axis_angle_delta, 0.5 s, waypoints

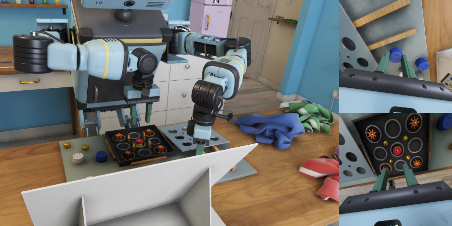R 393 -11 91, 0 -1 -100, 1 -100 1, 40. L 589 115 47, 1 1 -100, 84 -54 0, 31. Base. Camera 1213 -309 557, -80 40 -44, 41 91 8

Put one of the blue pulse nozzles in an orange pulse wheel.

right position: 10.2 -11.1 -0.2; rotation: -0.86 0.44 0.27 0.4; gripper: 4.5
left position: -9.8 -3.9 4.1; rotation: 0.00 0.01 -1.00 19.9; gripper: 2.0
base: 0.0 0.0 0.0
